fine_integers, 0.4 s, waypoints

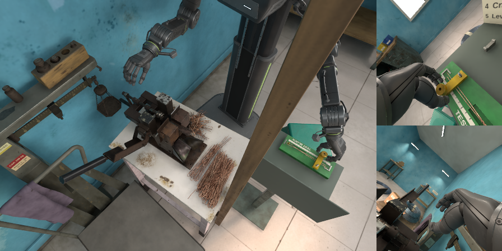R 536 -83 285, 64 18 -74, 72 20 67, 35, tips 12 15 105, 18 63 106, 3 63 105, -10 64 102, -23 65 92. L 152 561 79, 2 -12 -99, 8 -99 12, 32, tips 13 -17 104, 20 -61 105, 5 -61 105, -8 -34 55, -18 -33 49. Base. Camera 771 460 925, -33 -38 -87, -73 69 -2
53589,-8270,28533,15710,20564,7862,3530,1235,1526,10470,1783,6325,10560,297,6307,10533,-1048,6372,10238,-2316,6520,9163,15199,56100,7917,30188,1291,227,3196,1272,-1685,10442,1984,-6141,10497,518,-6140,10520,-836,-3370,5520,-1797,-3263,4919,0,0,0

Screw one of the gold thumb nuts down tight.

53595,-8220,28545,15709,20560,7881,3562,1221,1464,10433,1775,6399,10547,260,6321,10499,-1048,6327,10213,-2330,6492,9165,15161,56215,8015,29561,7126,391,1804,1281,-2444,10441,1984,-5442,10498,517,-5413,10524,-845,-3367,5528,-1774,-3264,4987,0,4,-1
